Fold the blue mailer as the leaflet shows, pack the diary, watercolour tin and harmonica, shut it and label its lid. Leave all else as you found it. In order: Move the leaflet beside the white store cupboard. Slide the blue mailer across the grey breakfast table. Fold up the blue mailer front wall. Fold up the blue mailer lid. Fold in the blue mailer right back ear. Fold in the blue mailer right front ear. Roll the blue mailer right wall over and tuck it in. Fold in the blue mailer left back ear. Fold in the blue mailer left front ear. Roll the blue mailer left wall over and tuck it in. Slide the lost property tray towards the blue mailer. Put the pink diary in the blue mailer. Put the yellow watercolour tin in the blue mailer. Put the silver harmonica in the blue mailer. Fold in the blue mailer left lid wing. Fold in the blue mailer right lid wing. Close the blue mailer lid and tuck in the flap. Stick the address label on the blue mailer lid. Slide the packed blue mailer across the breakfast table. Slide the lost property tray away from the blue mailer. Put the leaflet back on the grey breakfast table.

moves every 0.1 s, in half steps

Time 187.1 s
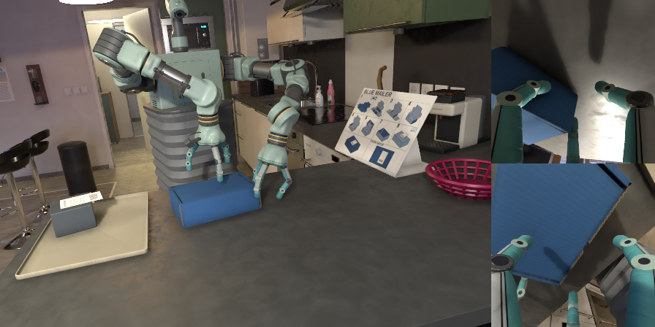C517 R462579512494599514460485590133t500426647i564537647m435537647e407481503 L502597498469594485595531501077t500546646i541476646m460477647e537516571

R515476515506494491500t500513500i490494500m509495500e513470514 L520482506t500488500i490506500m510506500
R535456531514488477500t500512500m510494500e483498495 L541464510i490506500m510506500
R560452553522478461500t500508500i490495500m509495500e463530479 L552438522t500488500i490506500m500499500
R580464569528474449500t500504500i490494500m509495500 L547416537t500488500i490506500e542446536
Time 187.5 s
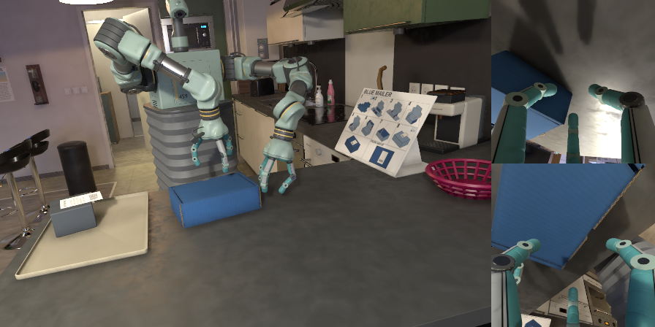C517 R468573516505598520453484587109t500438647i555531647m445532647e406478504 L508592500469594485595531501055t500534646i531482647m467481647e541513574

R592470577533474442500t500503500i490494500m509495500 L546410554500504498500t500489500i490506500e547434547
R595466574532480438500t500505500i490494500m509494500 L549418567501508494500t500500499i498501499m506504499
R596454568532488436500t500507500i490494500m510494500 L558444582503516487500t500497498i494504497m515509497
R596444560531494434500t500508500i490494500m510494500 L564462591505522483500t500497500i496502500m505503500
